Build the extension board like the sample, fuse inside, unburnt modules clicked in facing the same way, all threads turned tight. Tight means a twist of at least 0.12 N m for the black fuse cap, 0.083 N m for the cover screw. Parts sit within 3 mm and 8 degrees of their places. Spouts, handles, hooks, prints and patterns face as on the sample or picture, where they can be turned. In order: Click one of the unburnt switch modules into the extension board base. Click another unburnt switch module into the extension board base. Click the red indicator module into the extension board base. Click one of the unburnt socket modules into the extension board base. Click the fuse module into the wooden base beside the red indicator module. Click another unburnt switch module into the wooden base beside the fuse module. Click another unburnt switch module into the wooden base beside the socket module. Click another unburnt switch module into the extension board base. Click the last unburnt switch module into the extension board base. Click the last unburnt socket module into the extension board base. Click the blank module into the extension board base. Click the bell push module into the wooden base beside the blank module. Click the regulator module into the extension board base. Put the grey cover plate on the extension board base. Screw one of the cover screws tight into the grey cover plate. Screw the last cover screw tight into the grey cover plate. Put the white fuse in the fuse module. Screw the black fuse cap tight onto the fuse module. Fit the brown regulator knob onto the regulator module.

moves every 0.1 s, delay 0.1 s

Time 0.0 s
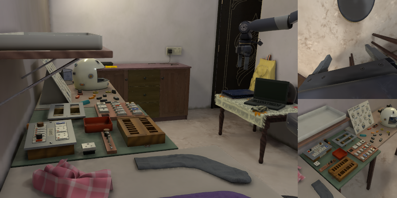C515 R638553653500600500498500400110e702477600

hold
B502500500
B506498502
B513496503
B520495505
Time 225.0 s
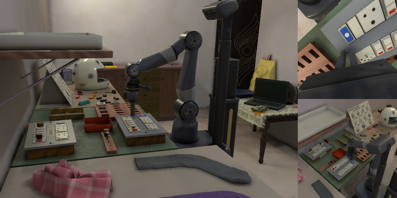C515 R480608585500600500520500402014e553513607

R500500501500441500500
R500500500500440500500
R501500500500440500500
R500500500500441500500
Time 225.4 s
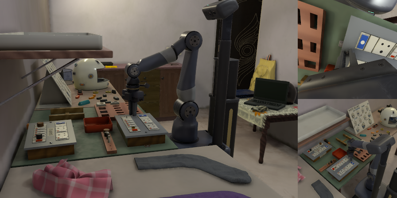C515 R480608585500600500589500454014e553513607

R500500501500440500500
R500500501500440500500
R500500500500440499500
R500500500500441500500
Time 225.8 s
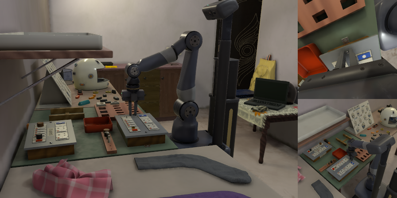C515 R480608585500600500592500540014e553513607

R500500500499440500500
R500500500499441500500
R500500501500441500500
R500500501500444500500
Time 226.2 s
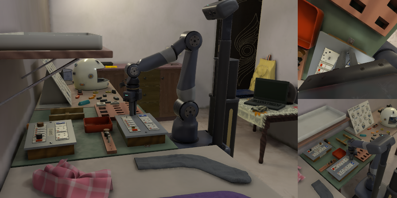C515 R480608585500600499526500596014e553513607

R500500500500465500500
R500500500500487500500
hold
R500500501500500500500
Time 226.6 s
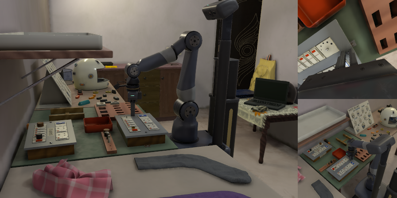C515 R480608585500600500495500600014e553513607

hold
hold
R500500500500500500486
hold
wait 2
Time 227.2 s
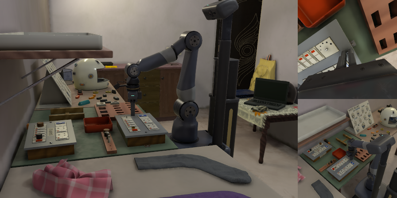C515 R480607585500600500495500600008e553513607

R500500499499510500500
R500500499499532500500
R500500499500551500500
R500500499500559500500
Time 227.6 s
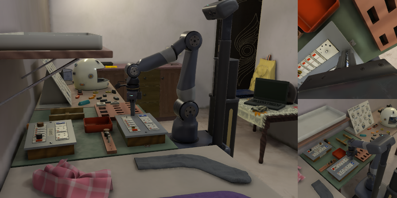C515 R480608586500600500526500597008e553513607

R500500498500561500500
R500500498500560500500
R500500498500560500500
R499500498500561500500
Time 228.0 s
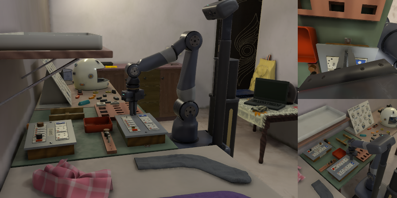C515 R480608586500600500591500541008e553513608

R499500497500561500500
R499500497500561500500
R498500497500560500500
R498500498499561500500
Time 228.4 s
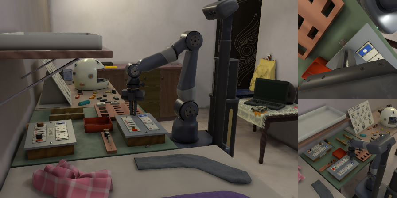C515 R480608586500600500584500446008e553513608

R498500498499561500500
R498500498500560500500
R497500498500561501500
R497500498500560501500
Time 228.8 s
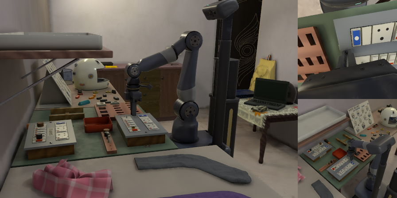C515 R481608586501600500521500402008e553513607

R497500499500560501500
R497500499500560501500
R497500499500561500500
R498500499501560500500
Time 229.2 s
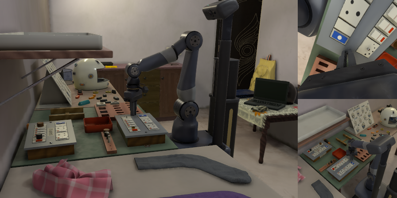C515 R481608585500600499437500422008e553513608

R498500500501561500500
R498500500500561500500
R498500500500561500500
R498500500500561500500
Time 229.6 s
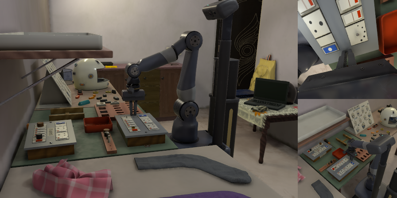C515 R480608585500600500400500500008e553513608

R499500500500561500500
R499500500500560500500
R499500500500551500500
R499500500500528500500
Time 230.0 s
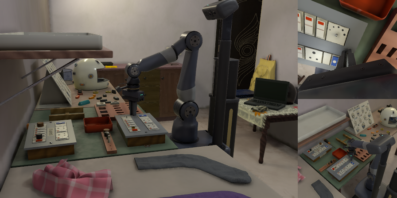C515 R480608585500600500436500577008e553513608

R500500500500509500500
hold
hold
R500500500500499500510
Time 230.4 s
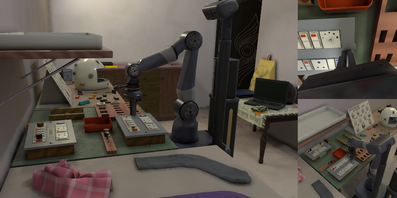C515 R480608585500600500449500586008e553513608

R500500500500499500507
hold
R500500500
R500500500500491500500
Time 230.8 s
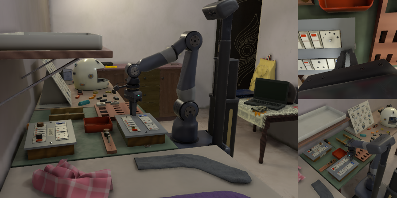C515 R480608585500600500449500586015e553513607

R500500500500468500500
R500500501500449499500
R500500501500443499500
R500500500499441500500
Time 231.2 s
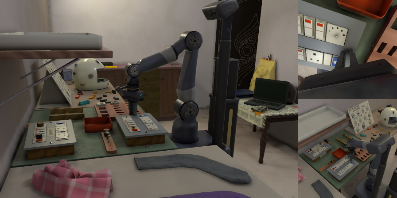C515 R480607585500600500412500548015e553513607

R500500500499440500500
R500500501500440500500
R500500501500440500500
R500500500499441500500
